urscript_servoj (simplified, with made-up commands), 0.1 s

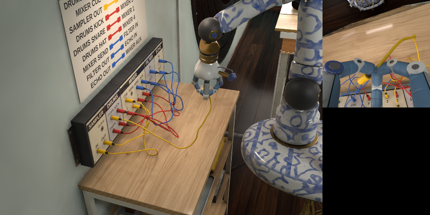R joints -84 -15 -60 124 -20 63 -10, 366 59 230, 6 -7 -100, 72 69 -1, 0, tips 0 -10 133, 7 4 132, -4 3 133. Torso joints 581. Base. Camera 90 1079 896, 33 -76 -56, -93 -37 -5
servoj([-1.4690, -0.2582, -1.0539, 2.1703, -0.3563, 1.1046, -0.1759])
rq_move(255)
set_thumb([0.000, -0.010, 0.133])
set_index([0.007, 0.004, 0.132])
set_middle([-0.004, 0.003, 0.133])
set_torso([0.581])
set_base([0.000, 0.000, 0.0000])

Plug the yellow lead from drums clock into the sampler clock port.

servoj([-1.6072, -0.1581, -1.1241, 2.0805, -0.2746, 1.1063, -0.3210])
set_thumb([0.000, -0.004, 0.129])
set_index([-0.001, -0.001, 0.126])
set_middle([0.004, -0.003, 0.126])
set_base([0.000, 0.000, -0.0002])
